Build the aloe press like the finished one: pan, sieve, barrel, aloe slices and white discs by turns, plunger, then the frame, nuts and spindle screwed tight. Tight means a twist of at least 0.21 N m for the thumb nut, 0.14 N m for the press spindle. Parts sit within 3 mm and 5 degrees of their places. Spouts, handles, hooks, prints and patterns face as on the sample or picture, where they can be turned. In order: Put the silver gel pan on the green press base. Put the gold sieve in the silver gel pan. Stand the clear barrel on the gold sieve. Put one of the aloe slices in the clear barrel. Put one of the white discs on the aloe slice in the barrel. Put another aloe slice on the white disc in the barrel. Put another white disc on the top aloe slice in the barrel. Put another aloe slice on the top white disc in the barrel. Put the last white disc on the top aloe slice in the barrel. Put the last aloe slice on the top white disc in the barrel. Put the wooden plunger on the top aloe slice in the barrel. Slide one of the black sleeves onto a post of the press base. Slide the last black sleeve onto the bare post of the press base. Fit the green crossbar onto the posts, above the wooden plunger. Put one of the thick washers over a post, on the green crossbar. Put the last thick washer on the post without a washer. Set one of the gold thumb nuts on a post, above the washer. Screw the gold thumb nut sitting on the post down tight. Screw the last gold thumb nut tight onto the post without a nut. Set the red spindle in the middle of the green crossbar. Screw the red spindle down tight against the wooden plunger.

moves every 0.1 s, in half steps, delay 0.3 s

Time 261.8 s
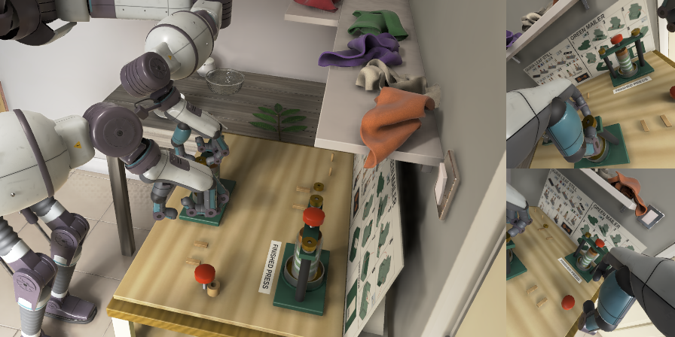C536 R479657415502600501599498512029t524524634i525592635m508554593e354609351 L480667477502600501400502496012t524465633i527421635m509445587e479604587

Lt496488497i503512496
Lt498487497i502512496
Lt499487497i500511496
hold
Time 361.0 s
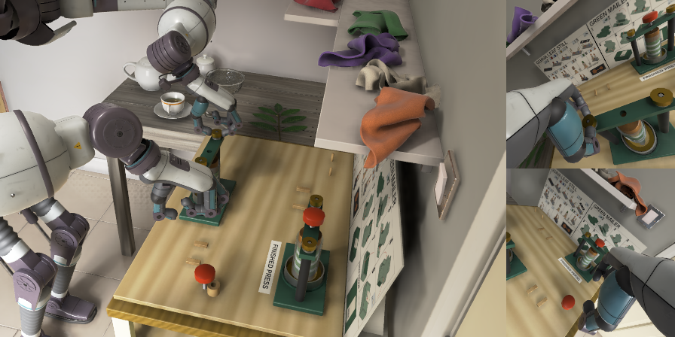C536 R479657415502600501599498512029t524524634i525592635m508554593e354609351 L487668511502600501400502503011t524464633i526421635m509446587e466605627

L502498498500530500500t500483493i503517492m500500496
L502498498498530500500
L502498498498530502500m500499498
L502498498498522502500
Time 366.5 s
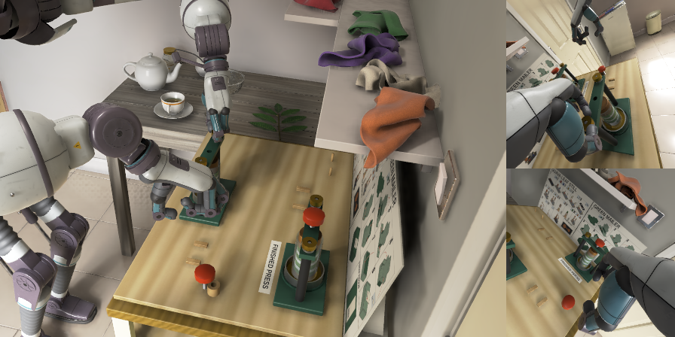C536 R479657415502600501599497512029t524524634i525592635m508554593e354609351 L487668510502600497470503595011t528463633i528420635m509444579e453601647

Lt497505500i498496500m500502509
Lt499501499m500501509
L502488500t500499499m500500506
L505474503502500502500m500499504
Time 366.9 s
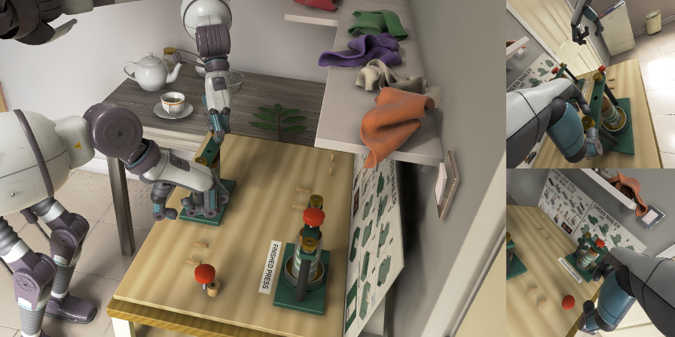C536 R479657415502600501599498512029t524524634i525592635m508554593e354609351 L487668510502600497470503595020t526470634i527414635m509445582e453601647

L509470512502496502500
L514474524500492502500
L523474546500482500500
L534474570500474500500e459488544
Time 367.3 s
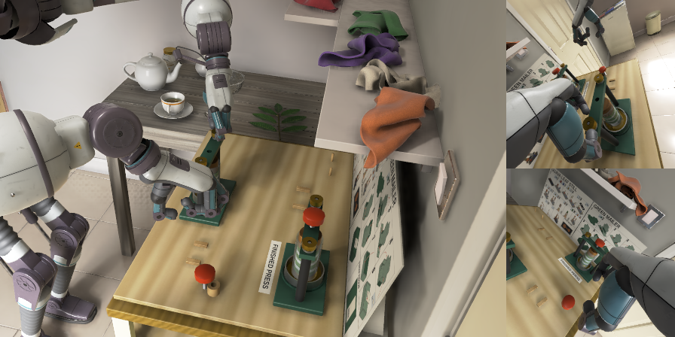C536 R479657415502600501599498512029t524524634i525592635m508554593e354609351 L488665510502600498470503595021t525471633i525413635m509446592e453600647

L542478587500470500500e450488550
L545482592500468500500e446492553
L544488595500466500500
L544492595500466500500
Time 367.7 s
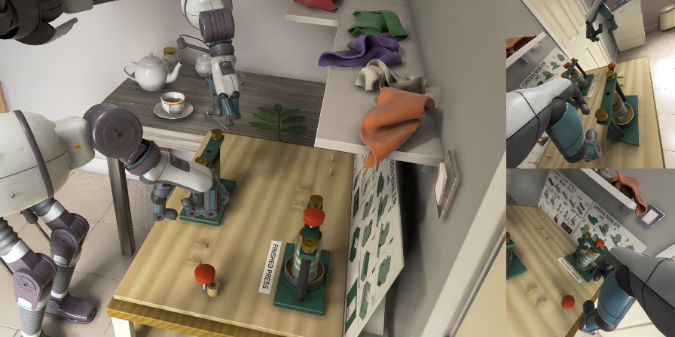C536 R479657415502600501599497512029t524524634i525592635m508554593e354609351 L493659520501600498458502591021t525471633i525413635m509445592e447598654

L545492592502468500500
L544498595502468502500
L541500591500468500500e456498530
L537502584500470500500
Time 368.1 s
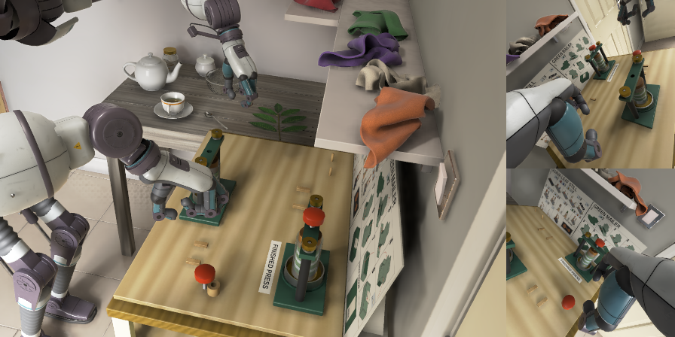C536 R479657415503600501599497512029t524524634i525592635m508554593e354609351 L503656541501600498437503577021t525471633i525413635m509445592e435597665

L529502565502478500500
L520504543502484500500
L511502522
hold
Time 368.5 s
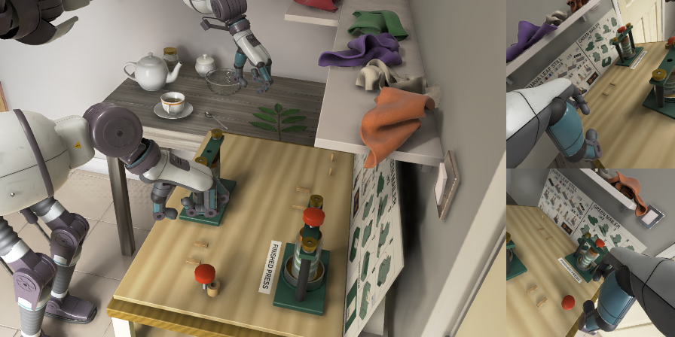C536 R479657415503600501599497512029t524524634i525592635m508554593e354609351 L512656560501600498420502560021t525471633i525413635m509445592e425598672

hold
hold
R502516502t499499501i499501502
R506534501
